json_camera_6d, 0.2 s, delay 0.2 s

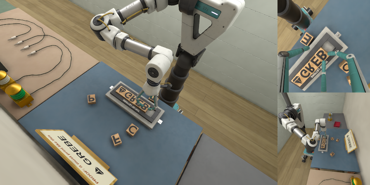R 43 70 824, -10 58 81, -42 71 -56, 60, tips 0 -65 200, 19 11 200, -19 11 199. Base. Camera 779, 11 -57 -81
{"arm": {"position": [0.043, 0.070, 0.824], "rotation": [0.901, 0.399, -0.169, -0.421, 0.711, -0.563], "gripper": 0.060, "thumb": [0.000, -0.065, 0.200], "index": [0.019, 0.011, 0.200], "middle": [-0.019, 0.011, 0.199]}, "base": [0.000, 0.000, 0.000]}

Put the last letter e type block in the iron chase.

{"arm": {"position": [0.080, 0.051, 0.839], "rotation": [0.972, -0.111, 0.206, 0.209, 0.811, -0.546], "gripper": 0.060, "thumb": [0.000, -0.066, 0.200], "index": [0.019, 0.012, 0.199], "middle": [-0.019, 0.011, 0.199]}, "base": [0.000, 0.000, 0.000]}
